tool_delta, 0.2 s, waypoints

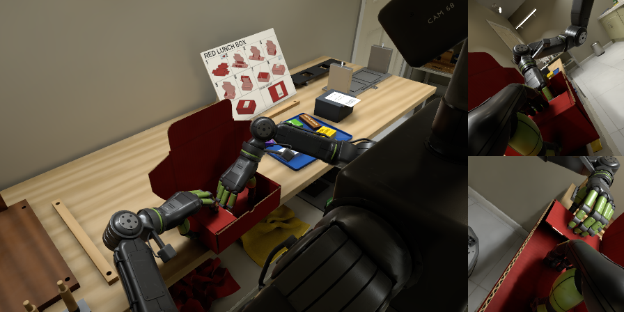R 2 664 695, 1 100 -2, -71 -1 -71, 60, tips 16 10 125, 21 84 126, 4 85 125, -13 84 122, -28 87 109. L -88 621 598, 38 85 38, -58 53 -62, 60, tips 15 -10 124, 21 -84 125, 4 -85 125, -13 -84 122, -28 -86 109. Base. Camera 1482, -1 58 82, 100 3 0

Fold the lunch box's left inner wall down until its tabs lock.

R502498509500501501502t502500500i501500500m499501501r500500500 L499498502503500503480t500492500i500504500m500501500r500504500l500504500 B500500500
